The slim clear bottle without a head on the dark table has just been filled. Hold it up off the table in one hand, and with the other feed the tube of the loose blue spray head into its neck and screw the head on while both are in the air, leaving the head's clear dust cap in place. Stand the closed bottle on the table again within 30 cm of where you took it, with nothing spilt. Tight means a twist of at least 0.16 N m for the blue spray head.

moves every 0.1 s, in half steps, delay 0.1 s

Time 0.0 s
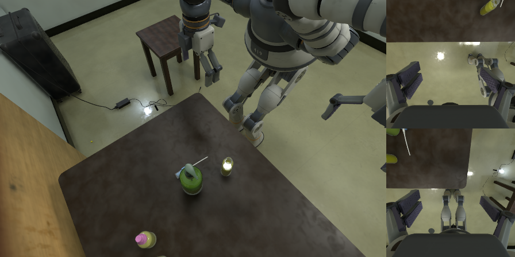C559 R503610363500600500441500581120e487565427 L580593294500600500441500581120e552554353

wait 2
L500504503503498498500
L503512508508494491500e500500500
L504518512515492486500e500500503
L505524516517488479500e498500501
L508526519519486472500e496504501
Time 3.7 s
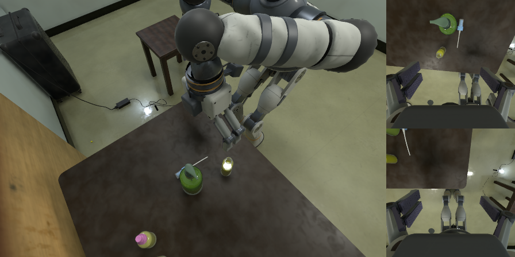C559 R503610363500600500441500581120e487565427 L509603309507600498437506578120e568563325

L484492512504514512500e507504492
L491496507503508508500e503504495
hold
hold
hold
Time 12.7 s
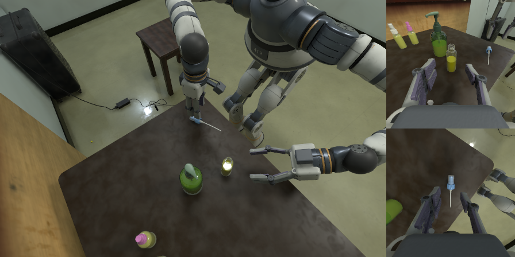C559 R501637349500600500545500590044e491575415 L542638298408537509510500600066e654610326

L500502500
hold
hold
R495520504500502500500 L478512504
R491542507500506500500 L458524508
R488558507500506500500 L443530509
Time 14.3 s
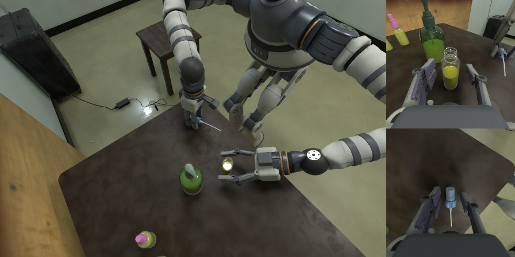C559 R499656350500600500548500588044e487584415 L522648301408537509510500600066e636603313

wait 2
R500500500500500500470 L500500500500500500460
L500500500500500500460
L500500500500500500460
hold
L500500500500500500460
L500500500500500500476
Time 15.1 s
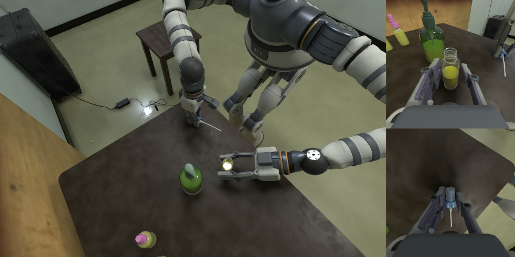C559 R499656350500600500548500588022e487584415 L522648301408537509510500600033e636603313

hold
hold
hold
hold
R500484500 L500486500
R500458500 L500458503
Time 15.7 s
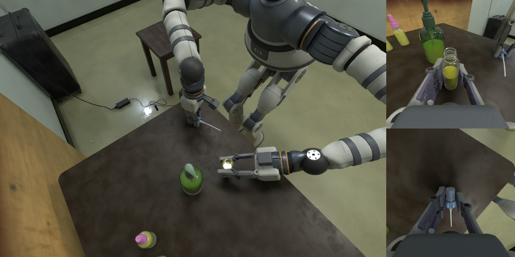C559 R498656350500600500548500588022e487584415 L522648301408537509510500600030e636603313

R498430501493492501500 L490446520500504500500
R498412504483474501500 L475454550500510500500
R495408507471456505500e473444562 L461472574500516500500
R493412508463446508500 L455484586500518500500
R495420507460442511500 L457490587500518500500
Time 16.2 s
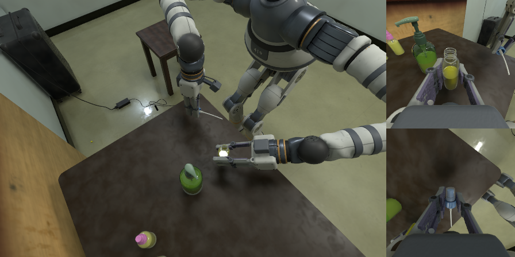C559 R498639351499599489534511593022e484575423 L518639309408538514515500599030e635601312

R493424508457442513500 L455492586500518500500
R492430506456442519500 L455494586500518500500
R493434508454444523500 L457496587500518500500
R495438507455446527500 L457496587500518500500
R495442507455450530500 L455498586500518500500
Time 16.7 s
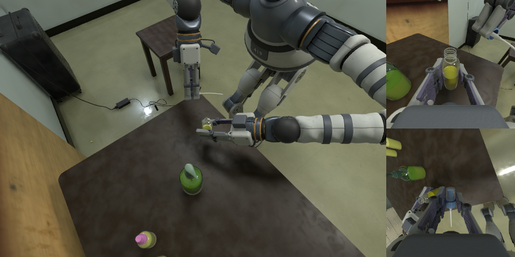C559 R497621353499588453483546587022e475569444 L507637330412538528530500595030e621594307

R492446506454452536500 L454498587500518500500
R493450508454454539500 L455500586501518502500
R495456507454456541500 L459500578501516502500
R495460507456460545500 L467502564500512500500
R495464507456462547500 L479502544500508500500
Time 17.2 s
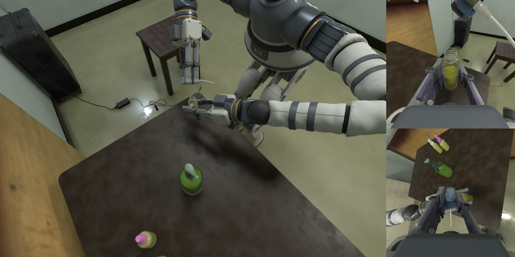C559 R495607355501563423436560548022e469573462 L496637351417538541544500590030e602588305

R495466509455466550500 L490500520
R496468508457468552500
R496470508458470553500 L500498500500502500500
R496474508461474554500 L500500500
R495478507464480551500
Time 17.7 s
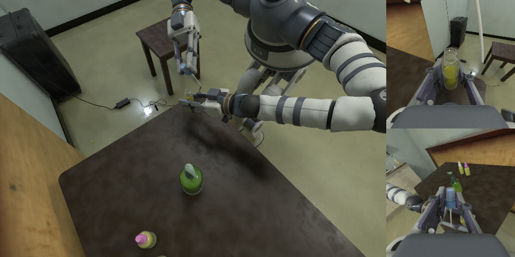C559 R494599357505532405406534506022e467581474 L493637357419538544548500588030e596587306

R497482505469484542500e492544519
R498486504478488530500e494536512
R497492502486492518500
hold
hold
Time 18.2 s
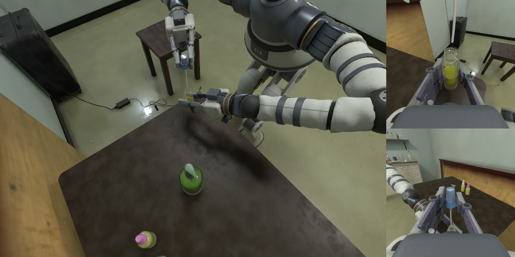C559 R493595358511513401401502489022e465590479 L493637357419538544548500588030e596587306

R500498500
hold
hold
hold
hold
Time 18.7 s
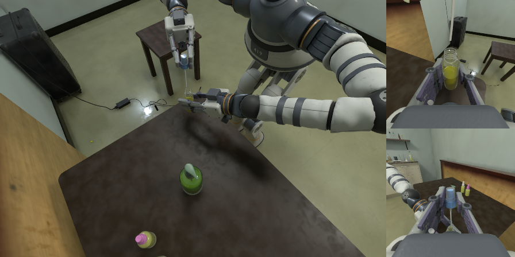C559 R493594358511512401401501489022e465590479 L493637357419538544548500588030e596587306

R500514500
R502528499499500498500
R500540497498502497500
R500546497
R502556499
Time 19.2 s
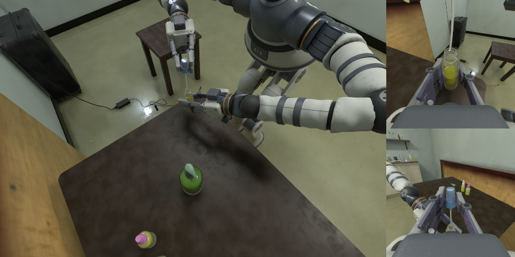C559 R493599358511512401401501489022e465595478 L493637357419538544548500588030e596587306

R500562500
R498556501
R500544503
R500526503
hold
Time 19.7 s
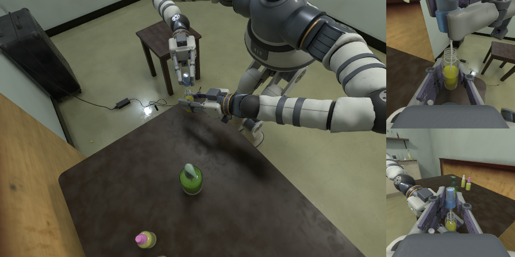C559 R493612358511511401401502490022e464606478 L493637357419538544548500588030e596587306

hold
R500500500
hold
hold
hold
R500504497
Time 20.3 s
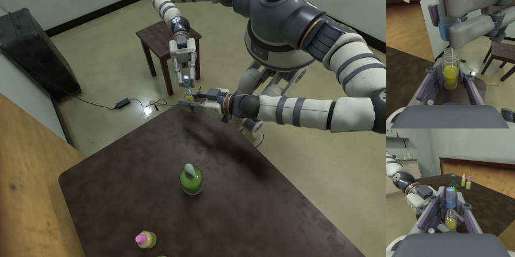C559 R493613358511511401401502490022e464607478 L493637357419538544548500588030e596587306

R501510494502500499500
R500518497
R500524500
R500522500
R500518500
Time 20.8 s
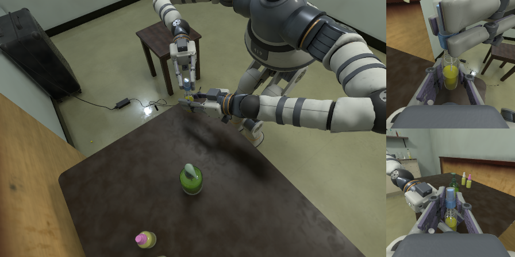C559 R494616357511512401401502490022e465609478 L493637357419538544548500588030e596587306

R500510500
R500506500
hold
hold
hold
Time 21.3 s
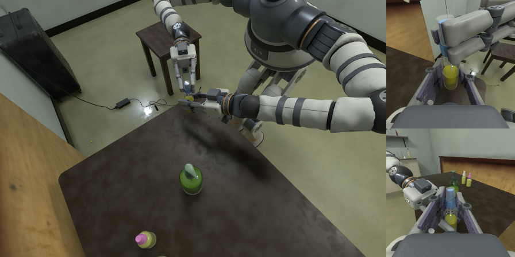C559 R493619357511512401401502490022e465611478 L493637357419538544548500588031e596587306

hold
R501502502
R502502503e501510504
R501502504
R501502504497500500500
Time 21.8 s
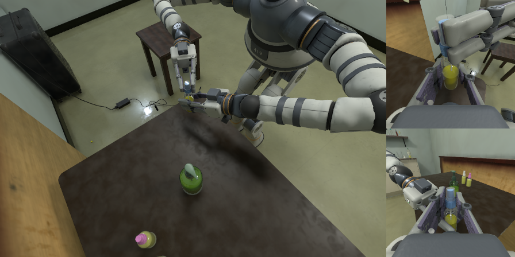C559 R494619358511512401401502490022e465612478 L493637357419538544548500588031e596587306

R500502503494500499500
R500504500492500499500
R500504500492498499500
hold
R500500500497500500500
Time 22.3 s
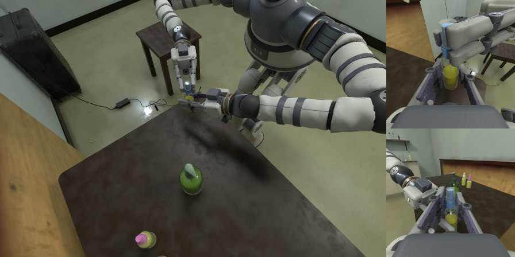C559 R494620358511507401401502489022e466617479 L493637357419538544548500588031e596587306

hold
hold
R500500500
R500502500496500501500
R501504502489500499500
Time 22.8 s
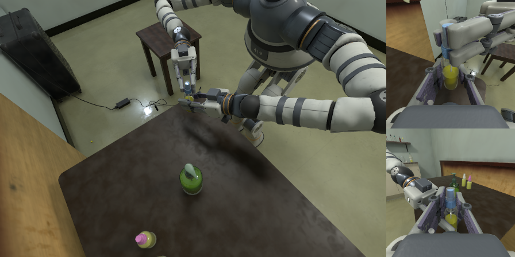C559 R494620358511506401401502489022e466619479 L493637357419538544548500588031e596587306

R500506503488500497500
R500508503
R500506500497504500500 L498500501500496500500
R502502499500510500500 L498500501501490502500
R502500499500516500500 L500498500501484502500e474446518
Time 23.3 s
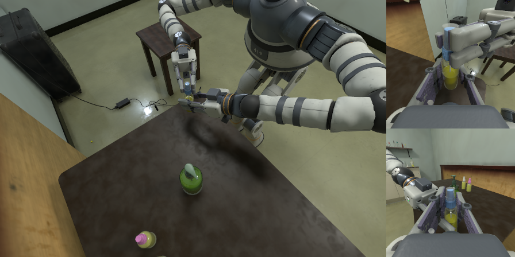C559 R494621358510500401401502490022e469626480 L493637357419538544547500588031e596587306

R503500498500520500500 L499498498500480500500
R502500499499520498500 L499498498499480498500e467440526
R502502499499516498500 L497500500499484498500
L499500498499490498500
R502500499500502500500 L497498500500496500500
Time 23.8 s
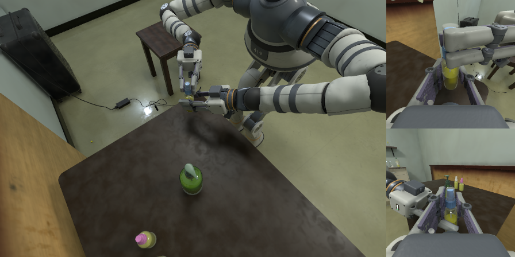C559 R494621358495500400400502505022e470631477 L493637357413538531534500594031e590575311

hold
hold
hold
R503502500500500500526
hold
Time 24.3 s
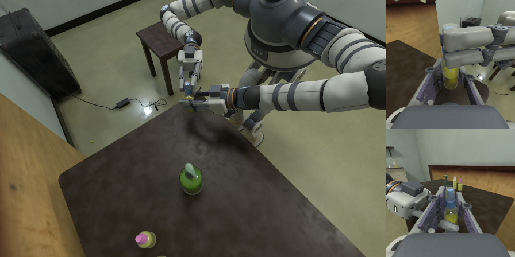C559 R494621358493500400400502507022e470631477 L493637357412537530532500595031e589574311

hold
R500500500
L500500500
hold
R499492498510500500500
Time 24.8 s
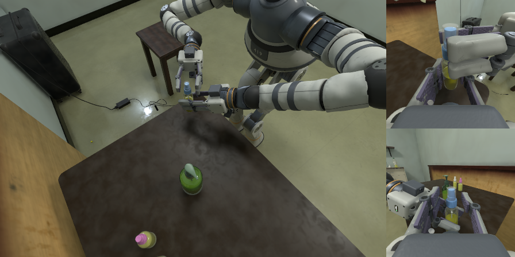C559 R494621358493500400400502507048e470631476 L493637357412538530532500595031e589574311

R500480497529500498500
R499470496549500497500e462366464
R499470493566500497500e469332451
R498474491578500495500e488324436
R498480491585500495500e506336424
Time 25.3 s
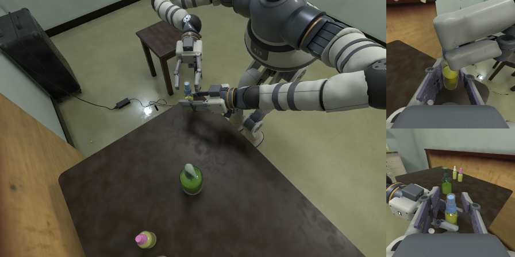C559 R494617357493527404400502507048e464610470 L493637357412537530532500595031e589574311

R501484492585500495500e524364410 Le500502500
R505494493583500493500e537398398
R506504495582500494500
R504514499582500494500
R504518502579500494500
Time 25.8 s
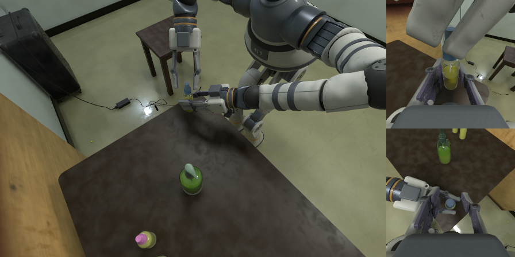C559 R493614355496583444400501509048e469579448 L493637357412538529532500595031e589574311

R504522505572502494500
R504524505559502497500
R501526504540502499500
R500522503521500501500
R498514501
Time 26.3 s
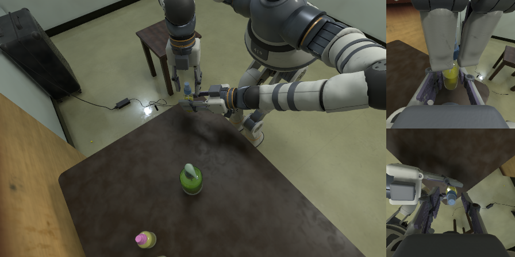C559 R494619356500600496400501509048e484575424 L493637357412538530532500595031e589574311

hold
R500502500500502500500
hold
R500500500500500500500
hold
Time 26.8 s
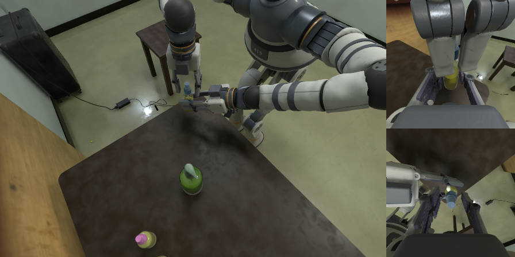C559 R494621356500600500400500509048e485575422 L493637357412538530532500595031e589574311

hold
R498500501500500500463
hold
R498500501
R498500501500506500500
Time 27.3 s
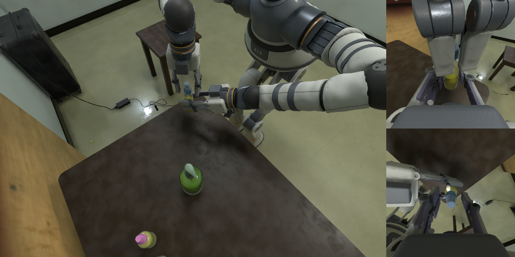C559 R494621356500600500400500509048e484575422 L493637357412538530532500595031e589574311

R498500501500530500500
R500500500500560500500
R500500500500590500500
R500502500500610500500
R500502500500618500500
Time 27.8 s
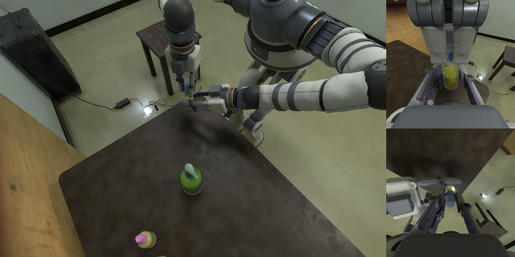C559 R493621356500600500406500535022e485574422 L493637357412537530532500595031e589574311

R500500500500620500500
R500500500498620501500
R500500500498620501500
R500502500500622500500
R500500500500622500500
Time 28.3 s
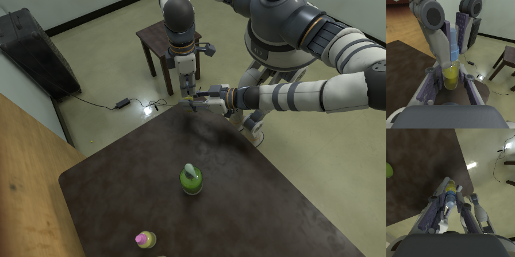C559 R493621356500600500490500599022e486571423 L493637357412537530532500595031e589574311

R500500500500622500500
R500500500500620503500
R500502500500620503500
R499500498501620502500e518476504
R499500498500622500500
